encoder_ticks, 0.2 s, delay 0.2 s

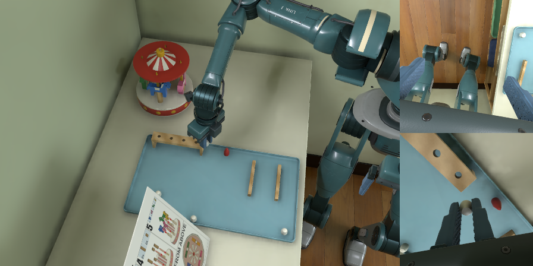R joints 88 107 -110 110 -97 70 112, 256 -534 873, -1 -1 -100, -95 31 1, 16. L joints 100 8 -86 102 -79 93 -85, 350 -47 1060, 0 0 -100, 0 -100 0, 110. Torso joints 419. Base. Camera 877 -272 1870, -53 -24 -82, -40 91 -1
3046,3264,799,3294,939,2841,3320,16,3184,2141,1069,3213,1146,3107,1079,110,419,0,0,2048

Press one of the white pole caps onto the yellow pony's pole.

3069,3388,883,3267,978,2940,3260,0,3184,2141,1068,3213,1145,3106,1079,110,420,0,0,2048
